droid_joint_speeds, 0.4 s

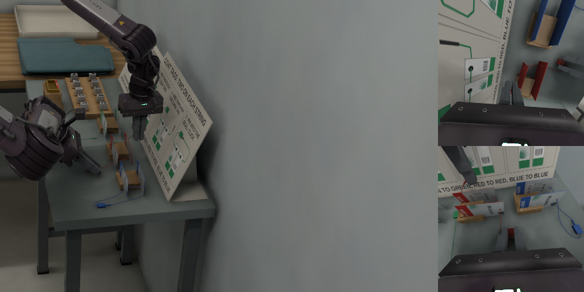R joints 51 16 -94 93 -29 -79 125, 485 38 20, 71 -5 -71, -7 -100 0, 13. L joints 94 6 -127 53 -61 24 61, 611 109 70, 0 0 -100, -99 -15 0, 3. Torso joints 718. Base. Camera 196 -1566 1050, 31 81 -50, 95 -30 12

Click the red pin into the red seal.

[0.14, 0.05, -0.24, 0.10, 0.02, 0.11, 0.09, 1.00, -0.10, -0.36, -0.02, -0.33, -0.03, 0.09, -2.01, 0.96, 0.002, 0.000, 0.000, 0.000]
